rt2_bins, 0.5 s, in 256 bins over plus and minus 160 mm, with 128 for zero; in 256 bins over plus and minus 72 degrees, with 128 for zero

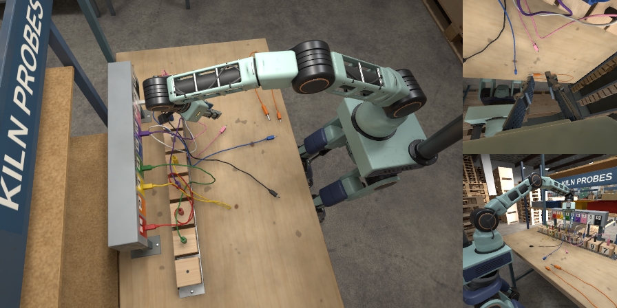R 555 -113 204, -48 -31 -82, 54 -84 0, 30. Base. Camera 614 405 1008, -11 -40 -91, -98 17 4

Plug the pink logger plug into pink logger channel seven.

0 122 134 67 124 135 153 199 128 128 128
